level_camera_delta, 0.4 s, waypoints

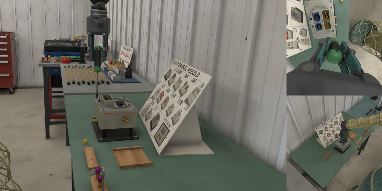R -168 135 1065, -1 100 -1, -100 -1 10, 31. Base. Camera 413, 1 26 97, 100 -6 0

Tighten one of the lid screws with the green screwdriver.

R497499498501393501469 B500500499
